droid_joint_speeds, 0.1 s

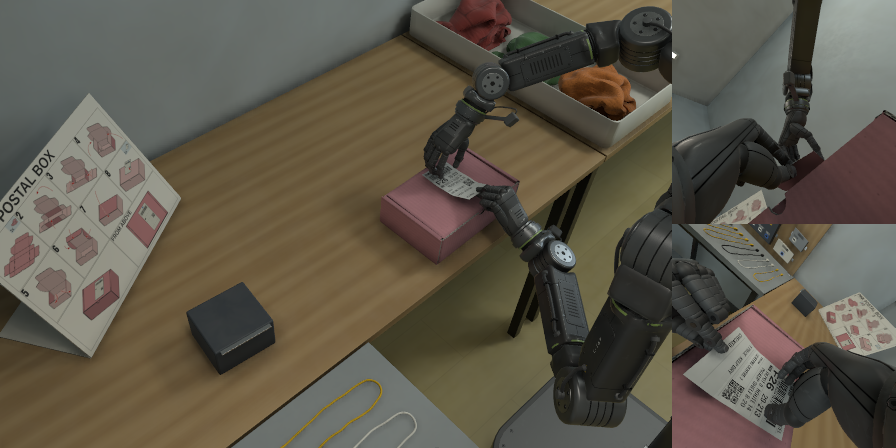R joints 93 9 -114 67 131 -40 -49, 557 71 103, 0 0 -100, 7 100 0, 35, tips 13 16 105, 18 63 106, 3 63 105, -10 64 102, -23 65 92. L joints -8 16 -40 110 73 46 -76, 466 71 101, 95 2 -31, -31 0 -95, 0, tips 13 -34 104, 14 -42 105, 5 -37 55, -9 -35 48, -18 -34 44. Torso joints 695. Base. Camera -66 941 1076, 50 -45 -74, -66 -75 1

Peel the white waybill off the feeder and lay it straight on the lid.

[-0.08, -0.01, 0.01, -0.04, -0.04, 0.03, -0.03, 0.57, 0.000, 0.000, 0.000, 0.000, 0.000, 0.000, 0.000, 0.000, 0.000, 0.000, 0.000, 0.000, 0.000, 0.000, 0.000, 0.00, 0.01, 0.01, 0.01, 0.01, -0.01, 0.00, 1.00, 0.000, 0.000, 0.000, 0.000, 0.000, 0.000, 0.000, 0.000, 0.000, 0.000, 0.000, 0.000, 0.000, 0.000, 0.000, 0.000, 0.000, 0.000, 0.00]
